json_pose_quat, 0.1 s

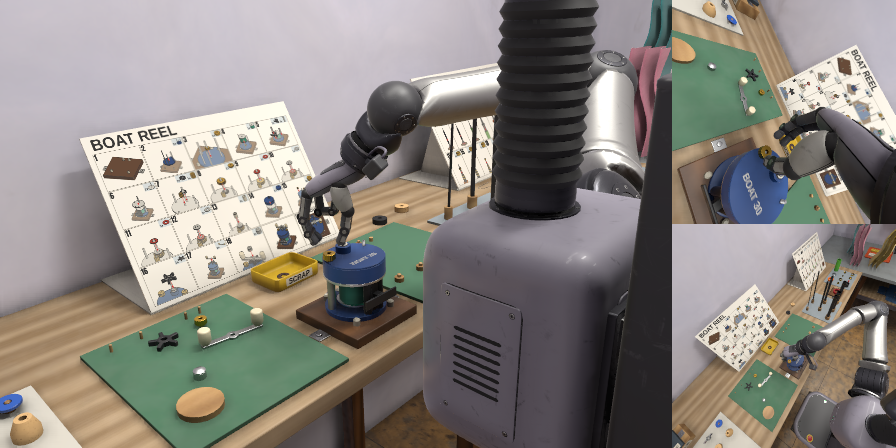R 399 -92 132, 0 0 -100, 90 43 0, 24, tips 13 21 104, 20 58 105, 6 58 105, -8 34 55. Base. Camera -158 409 429, 69 -64 -35, -69 -72 -5
{"arm": {"position": [0.399, -0.092, 0.132], "rotation": [0.001, -0.533, -0.846, 0.002], "gripper": 0.024, "thumb": [0.013, 0.021, 0.104], "index": [0.020, 0.058, 0.105], "middle": [0.006, 0.058, 0.105], "ring": [-0.008, 0.034, 0.055]}, "base": [0.000, 0.000, 0.000]}

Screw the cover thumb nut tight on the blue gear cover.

{"arm": {"position": [0.399, -0.092, 0.120], "gripper": 0.025, "thumb": [0.013, 0.020, 0.105], "index": [0.020, 0.057, 0.105], "middle": [0.005, 0.057, 0.105]}}
